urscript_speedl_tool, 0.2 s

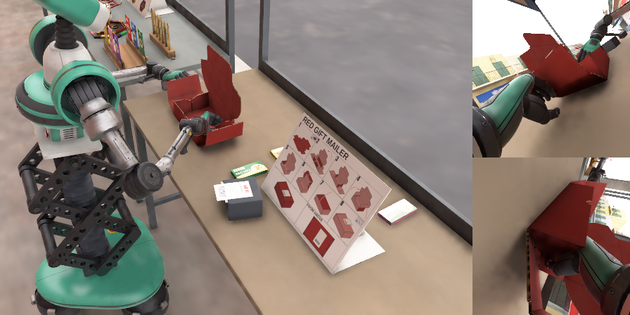R -66 1080 1572, 77 54 34, -46 9 88, 0, tips 16 40 124, 21 53 125, 3 50 125, -12 47 121, -27 47 108. L -219 1076 1862, 62 65 -45, -53 76 37, 23, tips 15 -28 124, 21 -66 125, 4 -66 125, -12 -66 122, -28 -68 109. Base. Camera 1111, 0 61 79, 100 0 0

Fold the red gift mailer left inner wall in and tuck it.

speedl(in_tool([-0.005, -0.001, -0.002, 0.00, -0.06, 0.02]), a=5) # right
rq_move(255) # right
set_thumb([0.000, 0.000, 0.000]) # right
set_index([0.000, 0.000, 0.000]) # right
set_middle([0.000, 0.000, 0.000]) # right
set_ring([0.000, 0.000, 0.000]) # right
set_little([0.000, 0.000, 0.000]) # right
speedl(in_tool([0.000, 0.000, 0.000, 0.00, 0.00, 0.00]), a=5) # left
rq_move(192) # left
set_thumb([0.000, 0.000, 0.000]) # left
set_index([0.000, 0.000, 0.000]) # left
set_middle([0.000, 0.000, 0.000]) # left
set_ring([0.000, 0.000, 0.000]) # left
set_little([0.000, 0.000, 0.000]) # left
set_base([0.000, 0.000, 0.00])
